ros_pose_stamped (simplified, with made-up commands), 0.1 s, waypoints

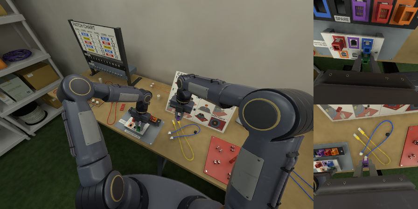R 462 -13 166, -9 2 -100, -26 -96 1, 16. L 412 215 50, -35 9 -93, -26 -97 0, 24. Base. Camera 51 19 692, 66 15 -73, 22 -97 0
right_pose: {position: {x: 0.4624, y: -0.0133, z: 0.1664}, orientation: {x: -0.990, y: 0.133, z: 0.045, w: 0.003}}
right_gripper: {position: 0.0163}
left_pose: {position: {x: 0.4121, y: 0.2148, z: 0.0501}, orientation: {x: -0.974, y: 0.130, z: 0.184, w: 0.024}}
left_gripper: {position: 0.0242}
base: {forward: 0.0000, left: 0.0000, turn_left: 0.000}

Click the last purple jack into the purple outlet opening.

right_pose: {position: {x: 0.4615, y: -0.0128, z: 0.1668}, orientation: {x: -0.990, y: 0.133, z: 0.045, w: 0.003}}
right_gripper: {position: 0.0002}
left_pose: {position: {x: 0.4122, y: 0.2148, z: 0.0522}, orientation: {x: -0.975, y: 0.130, z: 0.178, w: 0.023}}
base: {forward: -0.0001, left: 0.0006, turn_left: 0.001}
